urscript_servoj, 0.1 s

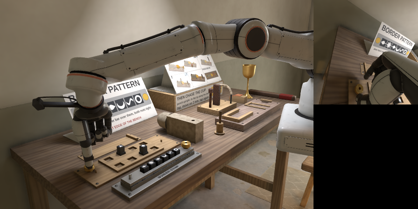R joints -49 70 35 -67 97 72, 664 489 55, 0 0 -100, 70 -71 0, 30, tips 22 31 176, 22 102 178, 9 62 105, -14 57 93, -30 55 85. Torso joints 506. Base. Camera 149 996 413, 46 -84 -29, -88 -48 -3
servoj([-0.8544, 1.2178, 0.6035, -1.1702, 1.6993, 1.2636])
rq_move(199)
set_thumb([0.022, 0.031, 0.176])
set_index([0.022, 0.102, 0.178])
set_middle([0.009, 0.062, 0.105])
set_ring([-0.014, 0.057, 0.093])
set_little([-0.030, 0.055, 0.085])
set_torso([0.506])
set_base([0.000, 0.000, 0.0000])

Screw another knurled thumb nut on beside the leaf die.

servoj([-0.8547, 1.2349, 0.5949, -1.1674, 1.6911, 1.2723])
rq_move(209)
set_thumb([0.022, 0.036, 0.176])
set_index([0.022, 0.097, 0.178])
set_middle([0.008, 0.062, 0.105])
set_base([0.000, 0.000, -0.0001])
